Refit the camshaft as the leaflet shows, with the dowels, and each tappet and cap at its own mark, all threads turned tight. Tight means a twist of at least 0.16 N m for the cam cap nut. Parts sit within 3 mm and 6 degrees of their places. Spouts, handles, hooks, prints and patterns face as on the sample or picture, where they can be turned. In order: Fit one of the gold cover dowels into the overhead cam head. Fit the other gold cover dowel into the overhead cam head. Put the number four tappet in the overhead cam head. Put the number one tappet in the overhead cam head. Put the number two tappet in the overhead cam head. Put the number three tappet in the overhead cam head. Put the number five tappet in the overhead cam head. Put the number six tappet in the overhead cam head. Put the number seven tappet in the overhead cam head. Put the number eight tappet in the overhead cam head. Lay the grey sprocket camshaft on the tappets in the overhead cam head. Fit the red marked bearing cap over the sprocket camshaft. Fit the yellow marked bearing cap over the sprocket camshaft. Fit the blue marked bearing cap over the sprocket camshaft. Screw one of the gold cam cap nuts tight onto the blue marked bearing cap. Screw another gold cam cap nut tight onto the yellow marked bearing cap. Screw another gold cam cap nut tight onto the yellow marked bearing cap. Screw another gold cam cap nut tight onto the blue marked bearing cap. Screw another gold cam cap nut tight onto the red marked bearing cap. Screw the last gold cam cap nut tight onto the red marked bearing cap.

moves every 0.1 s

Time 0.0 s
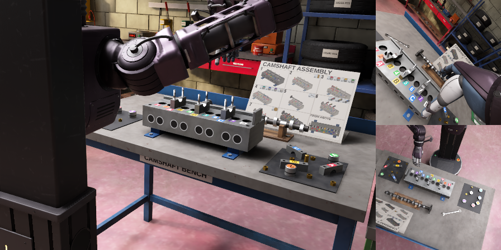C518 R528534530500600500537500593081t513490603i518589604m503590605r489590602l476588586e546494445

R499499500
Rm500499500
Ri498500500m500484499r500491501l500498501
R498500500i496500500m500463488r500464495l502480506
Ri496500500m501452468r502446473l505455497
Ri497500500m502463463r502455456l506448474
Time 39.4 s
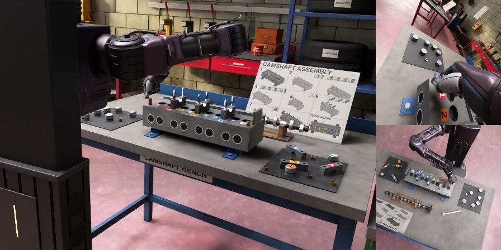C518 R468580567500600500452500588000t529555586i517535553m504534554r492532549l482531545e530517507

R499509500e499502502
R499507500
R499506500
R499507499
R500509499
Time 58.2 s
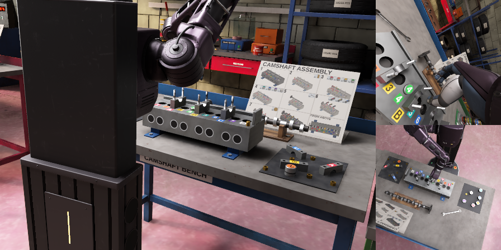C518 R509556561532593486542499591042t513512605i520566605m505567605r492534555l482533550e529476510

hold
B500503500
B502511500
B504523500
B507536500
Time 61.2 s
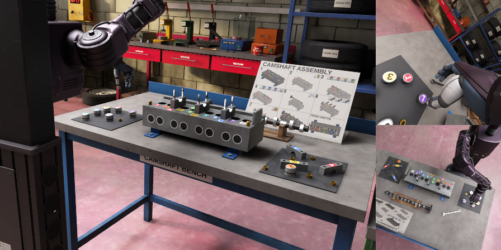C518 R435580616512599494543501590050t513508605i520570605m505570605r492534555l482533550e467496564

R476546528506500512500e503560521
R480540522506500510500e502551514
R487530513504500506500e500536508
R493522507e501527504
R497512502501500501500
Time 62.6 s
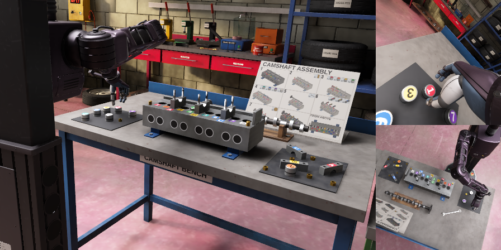C518 R428597625500600500543500590050t513508605i520570605m505570605r492534555l482533550e468520571

hold
hold
R499506499500498500500t500505500i500495500m500495500
R499512499500496500500e503512500
R499514500m500495500e505517499
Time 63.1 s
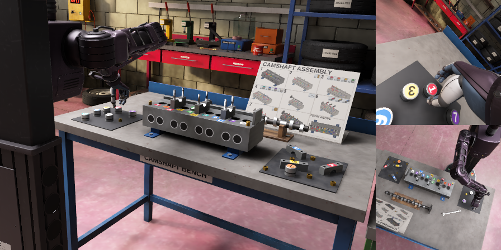C518 R428600625500600500540500592042t513512605i520566606m505566605r492534555l482533550e469522571

R499512500t500504500i500495500m500495500e505519499
R499509499t500504500i500494500m500495500e503513501
R499505499t500504500m500495500e500504500
Rt500505500i500494500m500495500e500502500
R499500500t500505500i500494500m500495500
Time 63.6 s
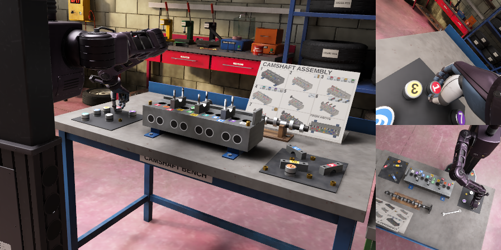C518 R428603625500600500540500592029t513517605i520559606m505559606r492534555l482533550e470527571

Rt500505500i500494500m500494500
Rt500501500i499499500m500497500
Rt501511497i499495498m500496498l500500499
Rt501520494i498491497m500492496r500500498l500500498
Rt502527491i498487496m499489495l501500498
R499497499r500500497l501500498
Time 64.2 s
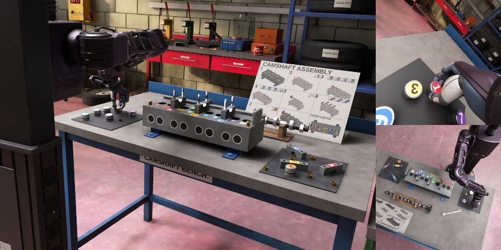C518 R428603625500600500540500592025t512520604i520557605m505557605r492534554l482533548e470527571

R499493499i498486496m499488496l501501498
R499486499m500488495r500500498
R500477499500499500500r500500498l500500498
R506468494500496500500e513477492
R515461486500493500500r500500498l500500498e525468483
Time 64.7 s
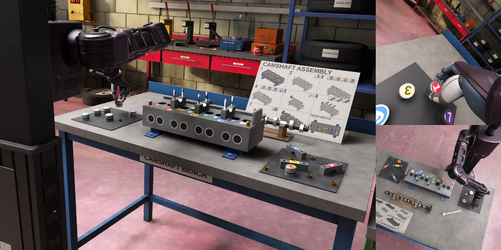C518 R430593624500600500537500593024t512520604i520556605m505557605r492533551l482533546e472522569

R527461475500490500500e538467472
R537465466500488500500r500500498l500501498e547470461
R545470460500487500500e554475449
R548475457499487500500e553482441
R549478456499487500500r500501499l500501499e549487434
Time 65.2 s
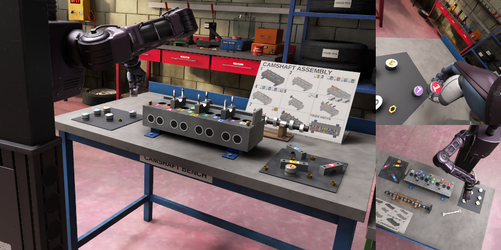C518 R450578606500600500517500599024t512520604i520556605m505557605r492533549l482534543e495509549

R549482456499487500500e543492428
R548485456500487500500e539506423
R548487456500487500500e532517420
R545491460500488500500r499501499e525525422
R539497465499490499500e515525434
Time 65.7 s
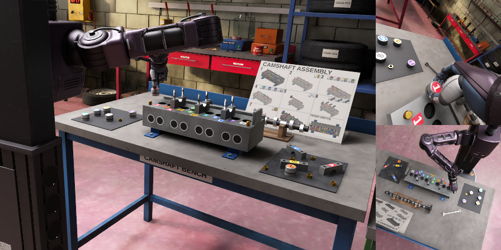C518 R473572585499600501496499600024t512520604i520556605m505557605r492535547l482535543e512512511

R527505475499494499500
R515512486499497499500
R505512495
R501507499
R500502500
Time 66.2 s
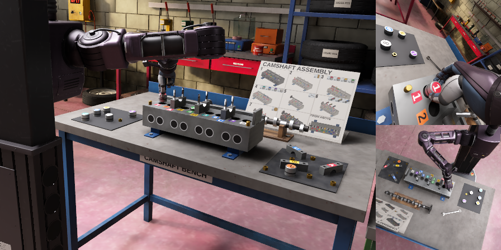C518 R479576580500600500491500600024t512520604i520556605m505557605r491535547l482535543e514518499

hold
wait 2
R498502500501500500500
R498504500502501499500
R498505499
R498505499
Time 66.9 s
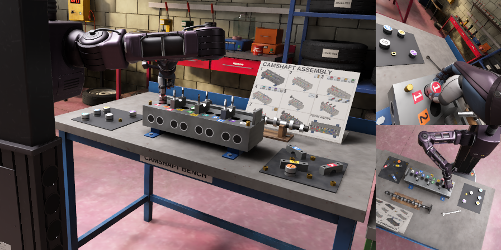C518 R479577580501600501492499600024t512520604i520556605m505557605r491535547l482535543e514519499

R499505500e500506500
R499505500e500507500
R499505500e500506501
R499506500
R499506500
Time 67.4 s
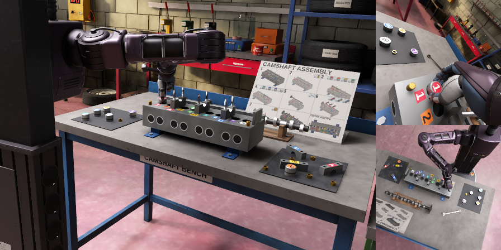C518 R479580580501600501492499600024t512520604i520556605m505557605r491535547l482535543e514522500

R499504500
hold
hold
Rt502522493i499488496m500490496r500501500
Rt500509498i500495499m500496499
